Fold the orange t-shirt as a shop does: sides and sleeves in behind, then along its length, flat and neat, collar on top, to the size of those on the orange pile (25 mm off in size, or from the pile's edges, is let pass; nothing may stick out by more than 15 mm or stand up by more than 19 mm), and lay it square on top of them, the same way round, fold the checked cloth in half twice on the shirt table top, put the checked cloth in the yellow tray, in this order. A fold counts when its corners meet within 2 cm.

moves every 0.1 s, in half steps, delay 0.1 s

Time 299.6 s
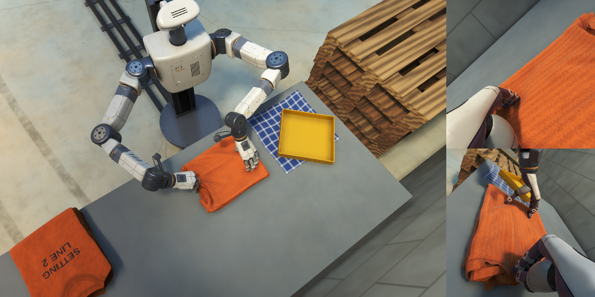C566 R471796336517598503596482521000t513546623i521552626m504552625r487547622l472549609e380768378 L530798365500600500448500585096t516509623i521394624m504394624r487393622l472395602e567738452

R473492481 Li500504501
R476480484 Lt500499500i500505502
R483472487 Li500505502
R488466491 Li500504501
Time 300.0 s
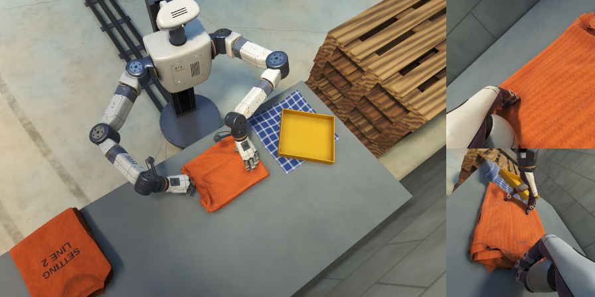C566 R466794332517598504596482521000t513546623i521552626m504552625r487547622l472549609e379768378 L530798365500600500448500585096t516508623i521397625m504394625r487393622l472395602e567738452

R490464492t503511496i500491497m500497499r500504500l500504500 Li500504501
R491462493
R491464493
R492470495t502510496i498492497 Lm499499500
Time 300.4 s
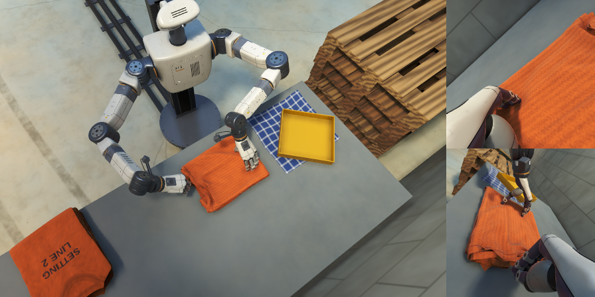C566 R463787330517598504596482521000t514546624i522551626m504552625r487550621l472552609e380765377 L530798365500600500448500585096t515508623i521399626m504394625r487393622l472395602e567738452

R494474494t502507497i498494497m500498499
R495480496t502508497e500486500 Li499503500
R496486498t503511496i499493497m500497499e501484497
Rt503513495i499493497
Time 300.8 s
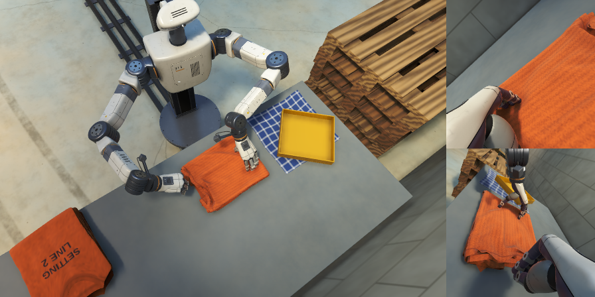C566 R462781329517598504596482521000t513544624i521550625m504551625r487551622l472553609e380762377 L530798364500600500448500585096t515508623i521400626m504394625r487393622l472395602e566738452

Rt503512496
Rt503511496i500494498m501498499 Li500504501
Li500505502
Ri500495498
Rt503509497m500498499 Li501504501
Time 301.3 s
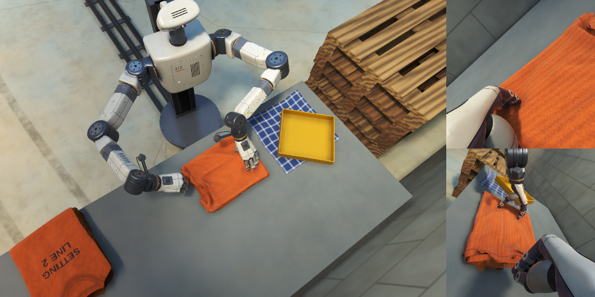C566 R461780329517598504596482521000t513544624i522550626m504551625r487551622l472553609e380761377 L530798365500600500448500585096t515508623i520401626m504394625r487393622l472395602e566738452

Rt502508497i499495498m500499499
Rt502507498i499496498
Li501502500
Rt503509497m500498499
Rt503510497i499496498
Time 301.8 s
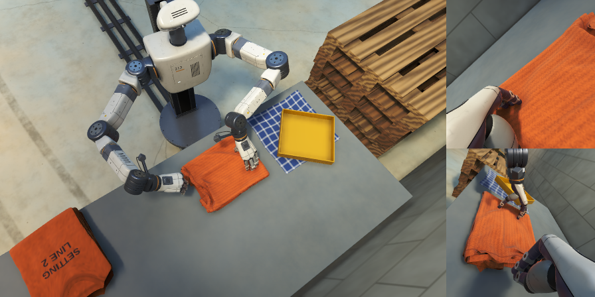C566 R461780329517598504596482521000t513544624i521550625m504552625r487551622l472553609e380761377 L530798364500600500447500585095t516508623i521402626m504394625r487393622l472395602e566738453

Lt501500500i500503501
Ri499495498 Li500504501
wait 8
Lt500499500i500503501
hold
hold
hold
Li500502500
Rt503510496
Li500501500m500499500
hold
Rt503512496i499494498m500497499
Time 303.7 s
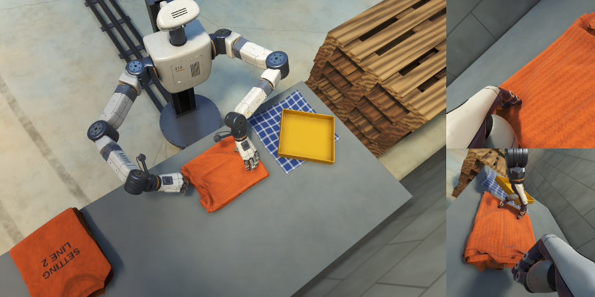C566 R461780329517598504596482521000t513544624i521550625m504551625r487551622l472553609e380761377 L530798365500600500447500585095t516508623i521402626m504393625r487393622l472395602e566738453

Rt503513496
hold
Rt503509497i500494498m500498499
R502500499t503506498i500495498
R510500501m501498499 Lt500499500
R522502501t503507498
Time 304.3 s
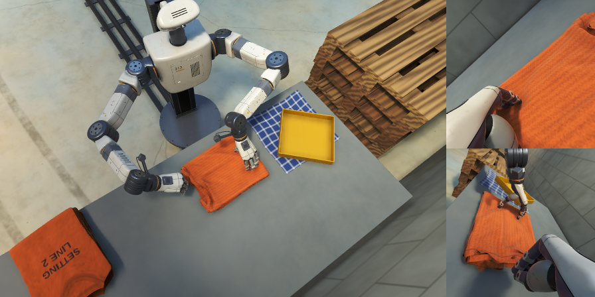C566 R462780329517598504596482521000t513545624i521551626m503552625r487551622l472553609e380761377 L530798365500600500447500585095t516508623i521402626m504393625r487393622l472395602e566738453

R535502505t503506498
R548504506t503507498 Lm500500499
R561504508500502500500i499497499
R573506510 Li499502500
